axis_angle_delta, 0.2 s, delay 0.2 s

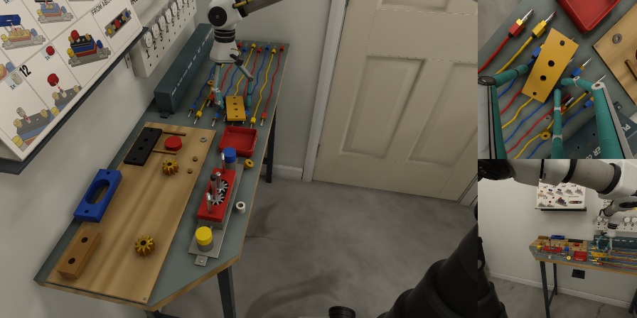R 562 -539 14, 3 16 -99, 96 26 7, 58, tips 0 -76 199, 13 8 200, -13 8 200. Base. Camera 314 303 663, 17 -67 -72, -98 -21 -3

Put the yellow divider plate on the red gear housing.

position: -0.4 0.0 -0.1; gripper: 5.8; thumb: 0.0 -0.1 0.0; index: 0.0 0.0 0.0; middle: 0.0 0.0 0.0
base: 0.0 0.0 0.0
